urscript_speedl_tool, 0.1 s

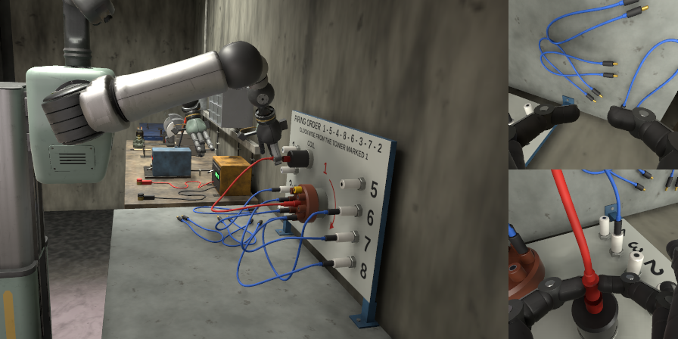R 83 281 1321, 26 89 37, -25 -31 92, 8, tips 0 -15 127, 23 78 145, 0 10 130, -23 78 145. L -179 347 1622, 29 92 -27, -24 35 91, 24, tips 0 22 129, 23 -102 129, 0 -20 130, -23 -101 131. Base. Camera 602, 1 23 97, 100 -6 0

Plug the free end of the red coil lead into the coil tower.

speedl(in_tool([-0.024, 0.003, 0.008, -0.03, -0.05, 0.05]), a=5) # right
rq_move(255) # right
set_thumb([0.000, 0.000, 0.000]) # right
set_index([0.000, 0.000, 0.000]) # right
set_middle([0.000, -0.001, -0.012]) # right
set_ring([0.000, 0.000, 0.000]) # right
speedl(in_tool([-0.003, 0.001, 0.002, 0.00, 0.00, 0.00]), a=5) # left
rq_move(206) # left
set_thumb([0.000, 0.000, 0.000]) # left
set_index([0.000, 0.000, 0.000]) # left
set_middle([0.000, 0.000, 0.000]) # left
set_ring([0.000, 0.000, 0.000]) # left
set_base([0.000, 0.000, 0.00])
